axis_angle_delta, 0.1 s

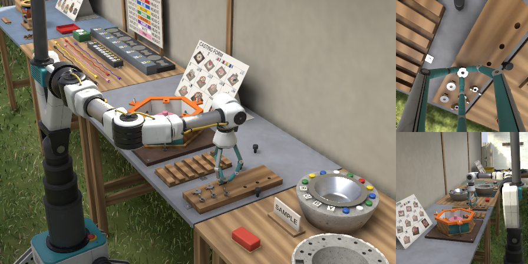R 421 -607 43, 0 0 -100, -3 -100 0, 22, tips 0 -16 199, 16 10 199, -16 8 199. Base. Camera -581 -1978 1138, 48 74 -47, 84 -55 -1

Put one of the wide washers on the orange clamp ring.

position: -0.2 3.4 4.1; gripper: 0.7; thumb: 0.0 0.4 -0.1; index: -0.8 -0.6 -0.3; middle: 0.7 -0.3 -0.2
base: 0.0 0.0 0.0
